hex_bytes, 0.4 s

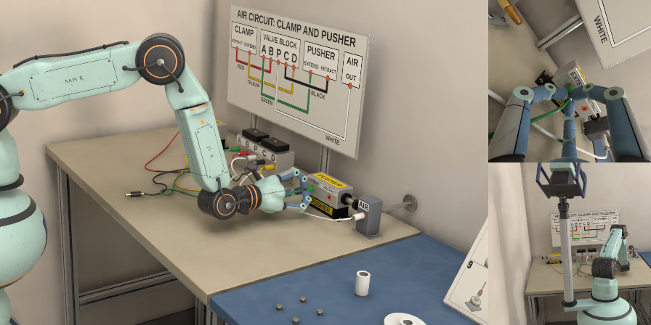R 180 619 1537, 85 6 53, 48 -50 -72, 7, tips 0 -12 134, 9 5 134, -11 6 134. Base. Camera 671, 2 34 94, 100 -4 0

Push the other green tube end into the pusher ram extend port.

803808803800800800D4C8006B28AE9888E690A6878DF9127FC8017FF
